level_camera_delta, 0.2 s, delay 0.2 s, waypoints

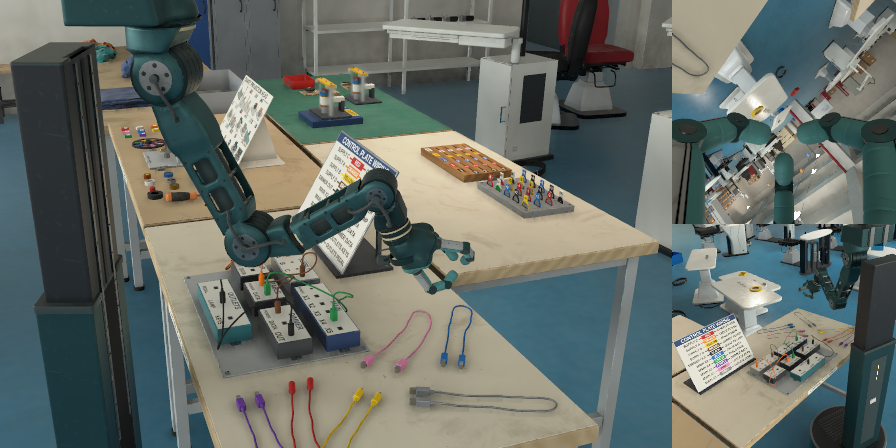R 241 650 1398, 82 47 31, 36 -86 35, 28, tips 0 -22 136, 19 11 136, -19 11 136. Base. Camera 1744, 0 37 93, 100 0 0

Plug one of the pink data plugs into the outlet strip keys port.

R497500500501501500501t500499500i500500500m499501500 B558501520
